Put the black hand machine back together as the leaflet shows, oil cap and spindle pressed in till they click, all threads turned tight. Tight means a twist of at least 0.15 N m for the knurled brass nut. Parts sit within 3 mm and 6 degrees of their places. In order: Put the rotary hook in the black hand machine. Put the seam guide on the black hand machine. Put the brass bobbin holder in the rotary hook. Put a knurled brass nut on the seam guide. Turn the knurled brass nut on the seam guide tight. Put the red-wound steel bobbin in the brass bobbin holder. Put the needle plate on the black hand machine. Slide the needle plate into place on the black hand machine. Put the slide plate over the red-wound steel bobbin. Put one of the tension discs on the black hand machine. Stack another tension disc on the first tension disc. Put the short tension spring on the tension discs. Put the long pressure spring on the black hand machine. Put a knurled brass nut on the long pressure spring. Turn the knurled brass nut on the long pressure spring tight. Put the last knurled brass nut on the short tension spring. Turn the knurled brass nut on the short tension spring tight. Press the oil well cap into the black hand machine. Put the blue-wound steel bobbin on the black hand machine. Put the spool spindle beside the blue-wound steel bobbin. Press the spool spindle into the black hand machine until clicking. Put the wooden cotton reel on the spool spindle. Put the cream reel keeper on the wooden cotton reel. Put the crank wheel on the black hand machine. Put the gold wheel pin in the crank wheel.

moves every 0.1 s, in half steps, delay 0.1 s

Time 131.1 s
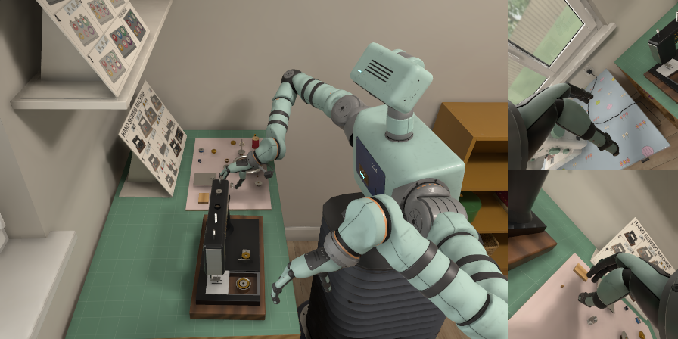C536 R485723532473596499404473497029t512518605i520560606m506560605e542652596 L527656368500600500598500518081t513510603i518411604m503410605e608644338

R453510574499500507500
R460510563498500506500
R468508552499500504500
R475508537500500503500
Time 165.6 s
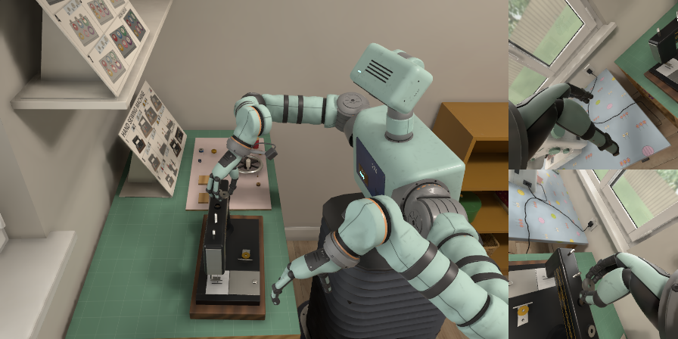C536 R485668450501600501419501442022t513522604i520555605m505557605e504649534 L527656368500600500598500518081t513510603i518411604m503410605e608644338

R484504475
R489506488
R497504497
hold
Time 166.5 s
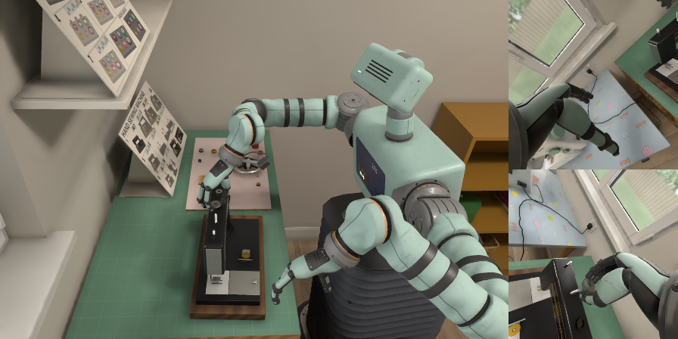C536 R481669443500600500418500442022t513522604i520555605m505557605e504650527 L527656368500600500598500518081t513510603i518411604m503410605e608644338

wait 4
R504496504
hold
R502496504
hold
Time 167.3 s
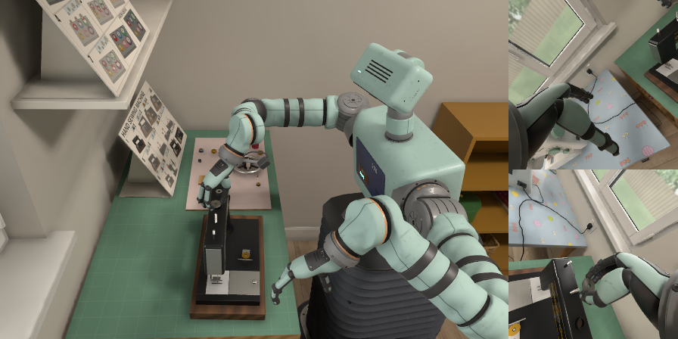C536 R481669443500600500418500442022t513522604i520555605m505557605e504650527 L527656368500600500598500518081t513510603i518411604m503410605e608644338

hold
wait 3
R501508501
R503520500
R503522500
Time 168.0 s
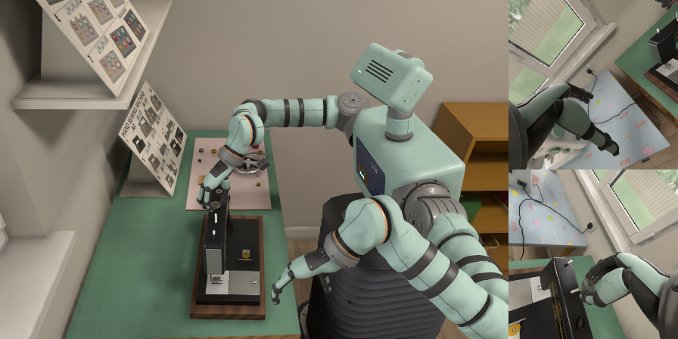C536 R481670443500600500418501442022t513522604i520555605m505557605e504650527 L527656368500600500598500518081t513510603i518411604m503410605e608644338

R501520501
R502514504
R503508503
R501504501
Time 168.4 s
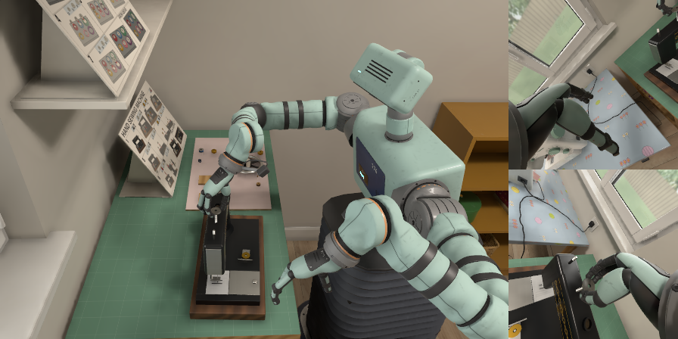C536 R481675443500600500418500442022t513522604i520555605m505557605e504653528 L527656368500600500598500518081t513510603i518411604m503410605e608644338

R501502501
hold
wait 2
R502498504
hold
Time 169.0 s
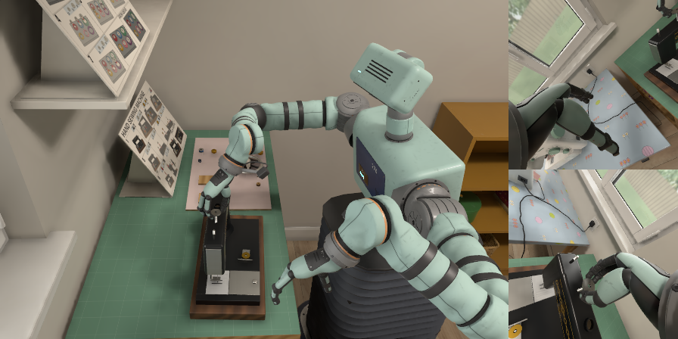C536 R481676443500600500418500442022t513522604i520555605m505557605e504654528 L527656368500600500598500518081t513510603i518411604m503410605e608644338

hold
hold
R501500501
R501502501
hold
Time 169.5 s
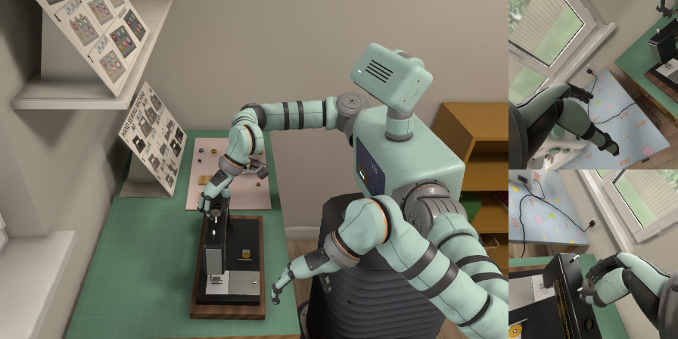C536 R481676443500600500418500442022t513522604i520555605m505557605e504654528 L527656368500600500598500518081t513510603i518411604m503410605e608644338

R502498504
hold
hold
R503502503
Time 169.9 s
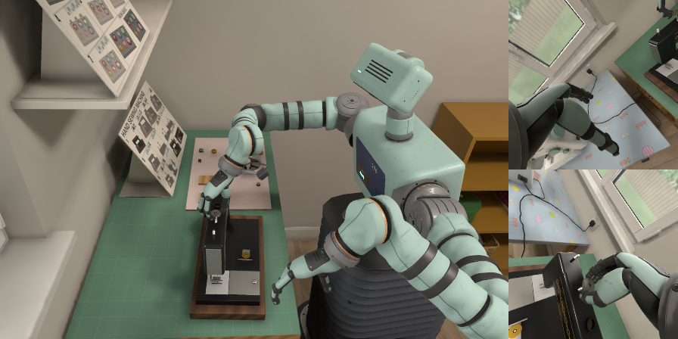C536 R481677443500600500418500442022t513522604i520555605m505557605e504655528 L527656368500600500598500518081t513510603i518411604m503410605e608644338

R501508501
R501510501
R503512503
R503512503
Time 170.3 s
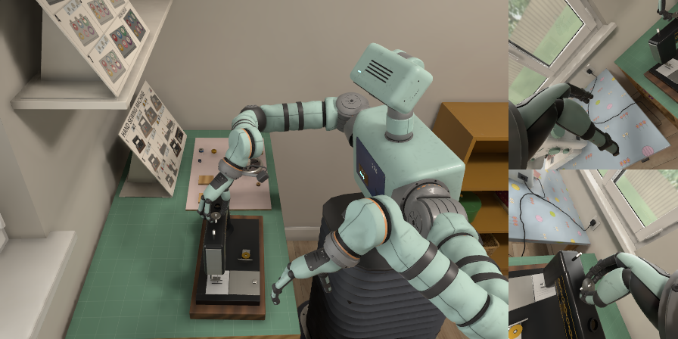C536 R481679443500600500418500442022t513522604i520555605m505557605e504656528 L527656368500600500598500518081t513510603i518411604m503410605e608644338

R503510503
R503508503
R501504501
R500500503
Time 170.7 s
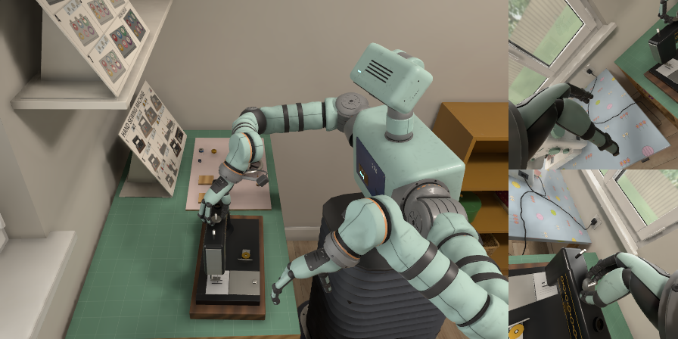C536 R481682443500600500418500442022t513522604i520555605m505557605e504658528 L527656368500600500598500518081t513510603i518411604m503410605e608644338

hold
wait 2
Rt500502500i499500500
Rt500501500i500499500m500499500
Rt500499500i500501500m500501500
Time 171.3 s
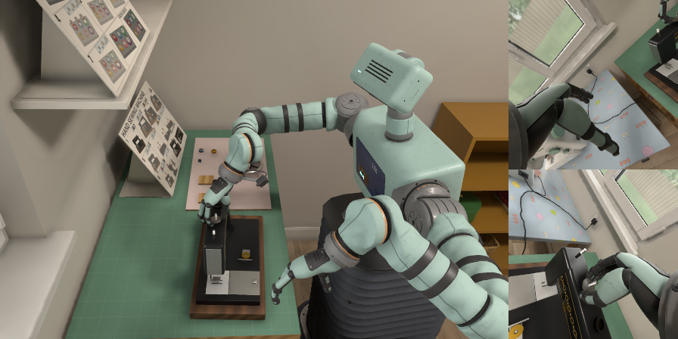C536 R481682443500600500418500442022t513522604i520555605m505557605e504658529 L527656368500600500598500518081t513510603i518411604m503410605e608644338

R503494503t500498500i500502500m500502500
R503482503t500497500i500503500m500503500
R501470501t500497500i500503500m500503500e498492493
R501464501t500492500i500509500m500509500
